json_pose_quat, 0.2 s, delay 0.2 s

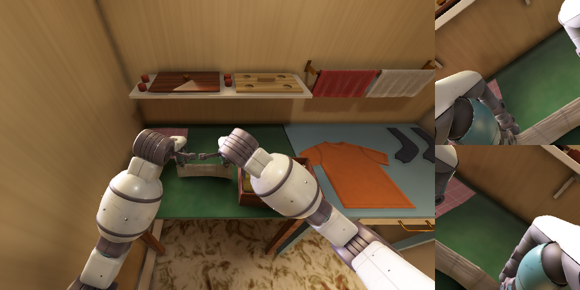R 619 -32 139, 4 0 -100, 100 2 4, 0, tips 17 48 153, 26 62 154, 6 64 154. L 622 146 139, 5 0 -100, -100 2 -5, 0, tips 22 -50 154, 33 -63 155, 6 -60 154. Base. Head 0 46. Camera 187 0 682, 70 0 -72, 0 -100 0
{"right": {"position": [0.619, -0.032, 0.139], "rotation": [0.014, 0.699, 0.715, 0.015], "gripper": 0.000, "thumb": [0.017, 0.048, 0.153], "index": [0.026, 0.062, 0.154], "middle": [0.006, 0.064, 0.154]}, "left": {"position": [0.622, 0.146, 0.139], "rotation": [0.018, -0.701, 0.713, -0.014], "gripper": 0.000, "thumb": [0.022, -0.050, 0.154], "index": [0.033, -0.063, 0.155], "middle": [0.006, -0.060, 0.154]}, "base": [0.000, 0.000, 0.000], "head": [-0.002, 0.798]}

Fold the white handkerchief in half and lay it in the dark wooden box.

{"right": {"position": [0.622, -0.038, 0.177], "rotation": [0.018, 0.699, 0.715, 0.017], "thumb": [0.024, 0.076, 0.142], "index": [0.029, 0.044, 0.147], "middle": [0.007, 0.056, 0.150]}, "left": {"position": [0.625, 0.140, 0.178], "rotation": [0.021, -0.701, 0.713, -0.017], "thumb": [0.024, -0.078, 0.142], "index": [0.028, -0.044, 0.147], "middle": [0.007, -0.052, 0.150]}}
